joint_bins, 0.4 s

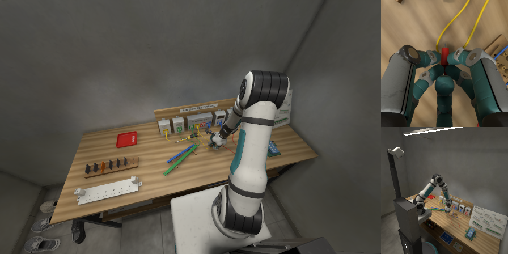R joints 24 33 124 42 22 24, 493 -125 74, 19 19 -96, 7 -98 -18, 19, tips 0 -22 146, 19 -6 146, 7 6 143, 12 -17 93, -7 -4 143. Torso joints 784. Base. Head -14 49. Camera 18 167 878, 64 -16 -75, -24 -97 0

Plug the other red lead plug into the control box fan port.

103 121 134 69 91 229 25 128 128 128 128 128 128 128 128 128 128 128 128 128 128 128 128 128 128 128 128 128
